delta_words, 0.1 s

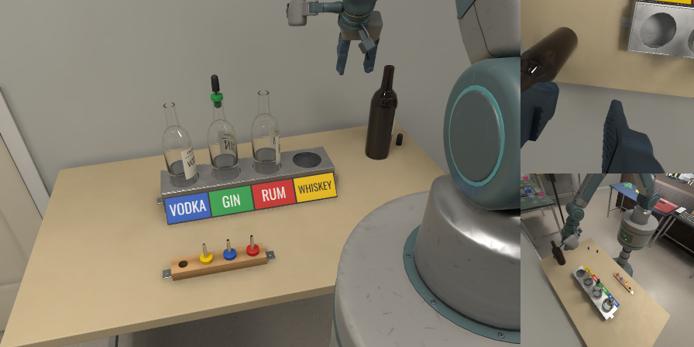R 186 407 965, -3 92 39, -100 -3 -1, 50. Base. Camera 717, -3 60 80, 100 5 0

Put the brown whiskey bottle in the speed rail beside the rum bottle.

R right 45 up 7 away 25 cw 4 tipright 1 B500500500
